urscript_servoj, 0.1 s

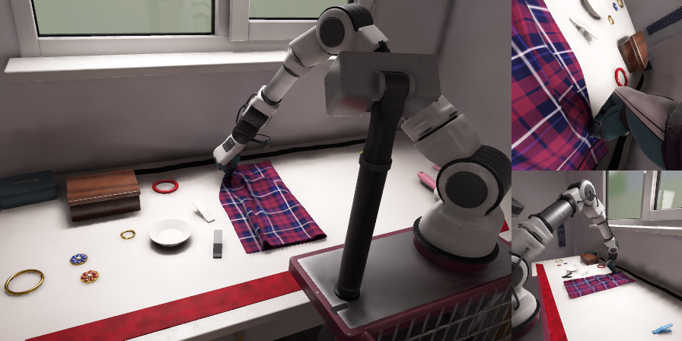R joints -25 50 -3 93 -120 -19 45, 897 199 27, 42 -22 -88, -6 96 -27, 0, tips 16 38 126, 18 52 126, 7 45 62, -10 43 56. Camera -200 615 652, 80 -38 -47, -40 -92 6
servoj([-0.4433, 0.8682, -0.0578, 1.6284, -2.1000, -0.3399, 0.7856])
rq_move(255)
set_thumb([0.016, 0.038, 0.126])
set_index([0.018, 0.052, 0.126])
set_middle([0.007, 0.045, 0.062])
set_ring([-0.010, 0.043, 0.056])

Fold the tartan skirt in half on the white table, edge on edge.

servoj([-0.4440, 0.8670, -0.0574, 1.6296, -2.0996, -0.3394, 0.7854])
set_thumb([0.015, 0.039, 0.124])
set_index([0.016, 0.053, 0.125])
set_middle([0.007, 0.044, 0.067])
set_ring([-0.010, 0.042, 0.061])
